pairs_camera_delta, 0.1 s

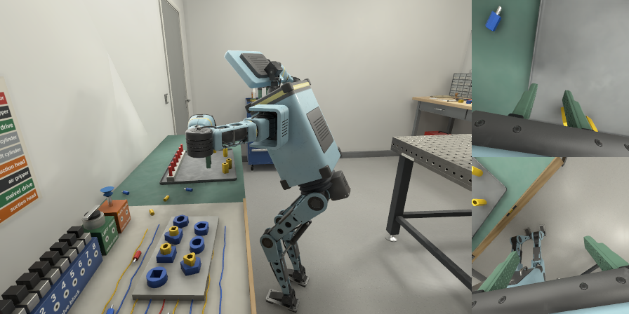R 184 -382 1669, 4 94 33, 49 -30 82, 110. L -134 35 1270, 4 94 33, -3 -33 94, 44. Base. Camera 528, -4 -94 -33

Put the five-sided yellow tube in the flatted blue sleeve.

R: position x=+0 y=+0 z=+0 rotation rx=+0.0 ry=+0.0 rz=+0.0 | L: position x=+38 y=-20 z=+54 rotation rx=+0.1 ry=+2.4 rz=+0.8 | base forward=+0 left=+0 turn_left=+0.0
